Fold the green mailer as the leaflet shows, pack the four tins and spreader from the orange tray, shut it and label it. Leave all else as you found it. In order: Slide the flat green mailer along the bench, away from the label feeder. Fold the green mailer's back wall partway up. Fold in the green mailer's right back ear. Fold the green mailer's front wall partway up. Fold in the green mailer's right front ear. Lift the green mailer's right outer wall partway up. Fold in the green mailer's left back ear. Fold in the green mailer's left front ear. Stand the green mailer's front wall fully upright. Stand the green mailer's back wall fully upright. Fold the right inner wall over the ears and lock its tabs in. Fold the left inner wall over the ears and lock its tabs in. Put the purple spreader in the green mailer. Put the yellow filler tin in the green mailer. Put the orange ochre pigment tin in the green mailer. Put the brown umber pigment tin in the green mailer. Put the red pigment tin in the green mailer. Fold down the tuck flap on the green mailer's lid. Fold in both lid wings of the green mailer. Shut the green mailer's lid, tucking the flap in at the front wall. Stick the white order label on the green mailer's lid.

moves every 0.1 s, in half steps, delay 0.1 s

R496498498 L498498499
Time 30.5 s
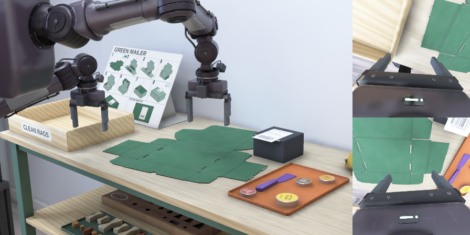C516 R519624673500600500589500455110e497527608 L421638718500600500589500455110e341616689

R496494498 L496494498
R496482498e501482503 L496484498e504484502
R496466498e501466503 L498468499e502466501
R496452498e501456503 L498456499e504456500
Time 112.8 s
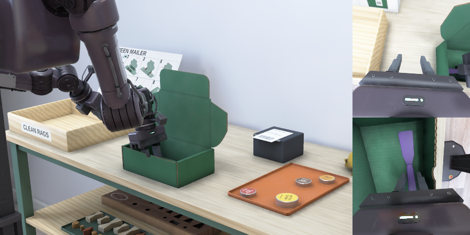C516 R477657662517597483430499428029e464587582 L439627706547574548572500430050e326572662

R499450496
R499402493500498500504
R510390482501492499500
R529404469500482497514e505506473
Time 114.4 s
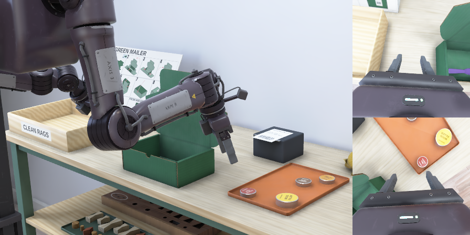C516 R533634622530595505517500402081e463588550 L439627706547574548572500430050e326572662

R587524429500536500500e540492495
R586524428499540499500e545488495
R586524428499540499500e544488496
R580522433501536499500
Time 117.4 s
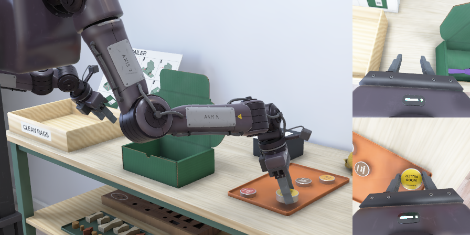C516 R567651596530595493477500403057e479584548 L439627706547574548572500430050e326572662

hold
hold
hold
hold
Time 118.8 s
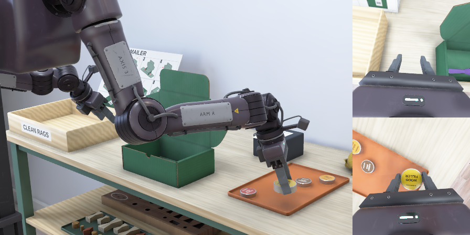C516 R565645596530595494479500402057e476585548 L439627706547574548572500430050e326572662

R417458553499472501500
R407474568500466500500
R406480572500464500500
R407480571500464500500
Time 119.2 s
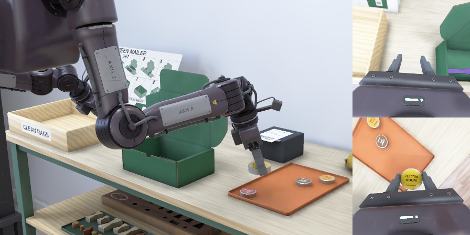C516 R548636608531595500499500400057e466588549 L439627706547574548572500430050e326572662

R410478571500466500500
R411482575500468500500
R414488581500470500500
R421494585501472501500
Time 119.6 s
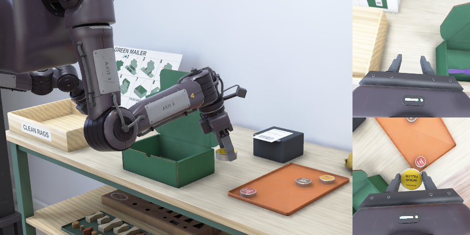C516 R528632624530595507525499403057e461589549 L439627706547574548572500430050e326572662

R425496590501474501500
R427500591500474500500
R427500591500476500500e530500554
R425498590501476501500e525498563
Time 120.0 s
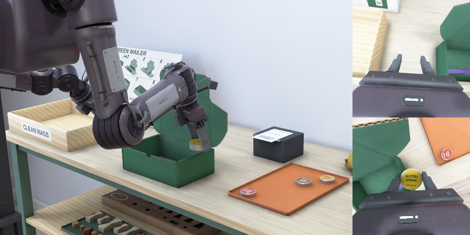C516 R511631644528595513544499410057e466589555 L439627706547574548572500430050e326572662

R425498590501474501500e518496564
R425500590501474501500
R427498591501476501500
R432512585501478501500
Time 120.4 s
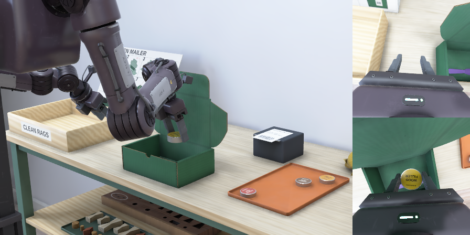C516 R494631665525595518561499421057e471588568 L439627706547574548572500430050e326572662

R445538576500480500500
R468568553500486500500
R494594528
R507594507
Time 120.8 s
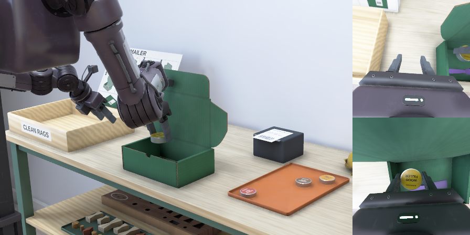C516 R482640682522595521571499430057e476584582 L439627706547574548572500430050e326572662

R509566497
R503536494
R500518494
R501508496500500500510
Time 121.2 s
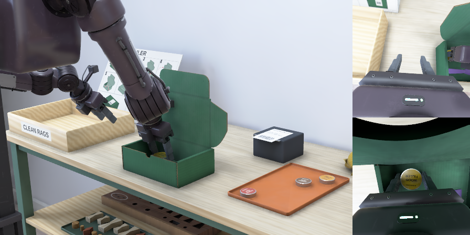C516 R483655683522595521572499430057e479582585 L439627706547574548572500430050e326572662

R500502497500500500508
R500500497
hold
hold
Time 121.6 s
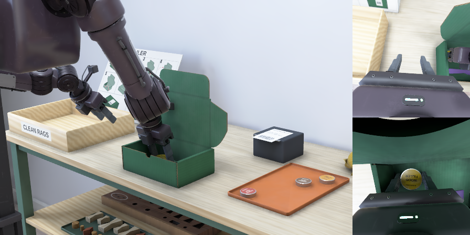C516 R483656683522595521572499430064e479582585 L439627706547574548572500430050e326572662

hold
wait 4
R501498496
hold
R501500496
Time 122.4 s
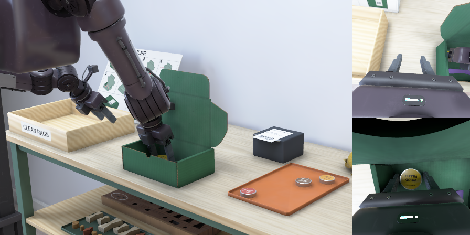C516 R484656683522595521572499430065e479582585 L439627706547574548572500430050e326572662

hold
hold
R493448490
R489400483
